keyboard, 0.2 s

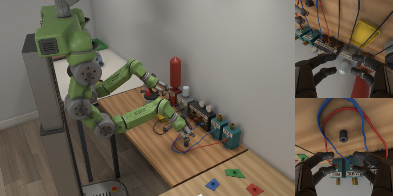R 188 982 1265, 61 79 8, -13 0 99, 41, tips 19 -29 131, 18 28 130, -18 28 130, -18 -28 130. L 57 869 1521, 65 76 6, -55 41 73, 33, tips 18 25 131, 18 -24 131, -18 -25 131, -18 25 131. Base. Camera 1061, -2 51 86, 100 5 0

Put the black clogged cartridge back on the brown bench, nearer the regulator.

R> a1 r2 s3 x1
